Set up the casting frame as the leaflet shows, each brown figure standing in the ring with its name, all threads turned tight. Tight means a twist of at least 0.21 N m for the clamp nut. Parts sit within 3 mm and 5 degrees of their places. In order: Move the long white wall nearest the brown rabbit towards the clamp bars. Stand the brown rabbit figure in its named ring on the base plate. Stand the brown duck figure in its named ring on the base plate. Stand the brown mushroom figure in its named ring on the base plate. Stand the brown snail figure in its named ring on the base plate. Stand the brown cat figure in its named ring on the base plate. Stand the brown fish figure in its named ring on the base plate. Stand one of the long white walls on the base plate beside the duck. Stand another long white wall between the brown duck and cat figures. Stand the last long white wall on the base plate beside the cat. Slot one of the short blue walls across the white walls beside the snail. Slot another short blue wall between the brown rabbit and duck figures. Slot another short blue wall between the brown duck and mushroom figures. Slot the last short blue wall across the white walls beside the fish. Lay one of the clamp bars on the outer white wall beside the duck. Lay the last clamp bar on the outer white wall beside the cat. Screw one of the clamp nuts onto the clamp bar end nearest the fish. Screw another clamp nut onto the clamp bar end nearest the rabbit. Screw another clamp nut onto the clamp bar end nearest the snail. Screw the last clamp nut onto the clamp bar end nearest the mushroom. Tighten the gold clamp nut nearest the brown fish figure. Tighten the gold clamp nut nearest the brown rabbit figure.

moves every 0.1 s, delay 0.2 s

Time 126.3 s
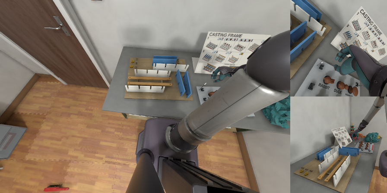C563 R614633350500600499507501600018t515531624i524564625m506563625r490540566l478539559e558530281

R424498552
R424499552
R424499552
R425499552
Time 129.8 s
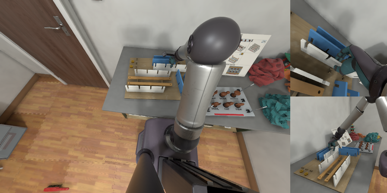C563 R552647394500600500509500600020t515530625i523564626m506564625r490540566l478539559e537537302

Rt500506500i500494500m500495500
hold
R500499499t500506500i500494500m500495500
Rt500506500i500493500m500495500
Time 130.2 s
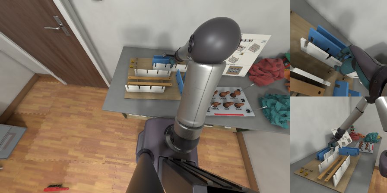C563 R552648395500600500508500600015t515532625i524561626m506562625r490540566l478539559e538537303

Rt500505500i500494500m500495500
Ri500498500m500495500
Ri500496499m500499500
Rt501509497i499494498m500498498r500500499
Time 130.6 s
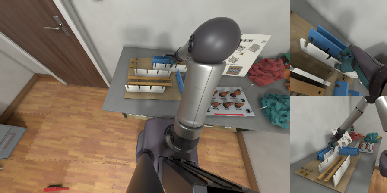C563 R552648395500600500509500600005t515536625i524556627m506557626r490540566l478539559e538537303

Rt502514495i498492497m500496497r500500497l501500497
Rt502516494i498491497m500494497
Rr500500497
Rr500500497l501500498
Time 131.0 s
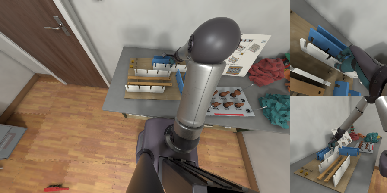C563 R552648395500600500509500600004t515537625i524555626m506556625r490540564l479539558e538537303

Ri498490496m499494497l501500498
Rr500500497l500500498
Rr500500497l500500498
hold
Ri497492497r500501497l500501498
